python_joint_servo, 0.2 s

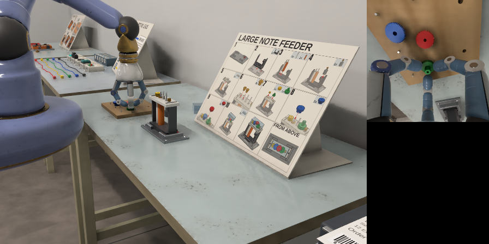R joints -75 59 -74 126 72 61 7, 409 114 22, 0 0 -100, 66 -75 0, 22, tips 0 -19 133, 17 9 132, -17 10 132. Torso joints 499. Base. Camera 10 -937 340, 47 82 -32, 87 -49 1
arm.servo_j([-1.311, 1.038, -1.292, 2.192, 1.254, 1.065, 0.128])
arm.gripper.move(0.022)
arm.move_thumb(0.000, -0.019, 0.133)
arm.move_index(0.017, 0.009, 0.132)
arm.move_middle(-0.017, 0.010, 0.132)
torso.move(0.499)
base.move(0.000, 0.000, 0.000)

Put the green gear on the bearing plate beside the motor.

arm.servo_j([-1.312, 1.038, -1.292, 2.192, 1.254, 1.064, 0.127])
arm.gripper.move(0.017)
arm.move_thumb(0.000, -0.015, 0.133)
arm.move_index(0.014, 0.008, 0.133)
arm.move_middle(-0.014, 0.008, 0.133)
